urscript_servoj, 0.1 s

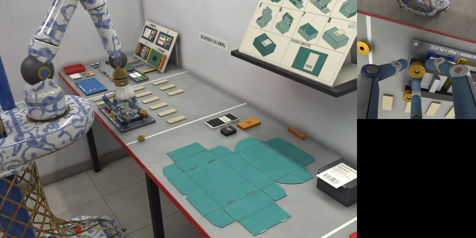R joints -15 32 -11 137 29 12 -97, 371 27 64, 1 0 -100, 28 96 1, 37, tips 0 -26 146, 23 13 146, -23 13 147. Torso joints 559. Base. Camera -121 -1381 808, 41 78 -47, 86 -50 -7
servoj([-0.2552, 0.5658, -0.1864, 2.3857, 0.5108, 0.2120, -1.6911])
rq_move(189)
set_thumb([0.000, -0.026, 0.146])
set_index([0.023, 0.013, 0.146])
set_middle([-0.023, 0.013, 0.147])
set_torso([0.559])
set_base([0.000, 0.000, 0.0000])

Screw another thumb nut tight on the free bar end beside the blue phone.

servoj([-0.1628, 0.5611, -0.0910, 2.3826, 0.2937, 0.1989, -1.9530])
rq_move(193)
set_thumb([0.000, -0.025, 0.146])
set_index([0.022, 0.012, 0.146])
set_middle([-0.020, 0.012, 0.146])
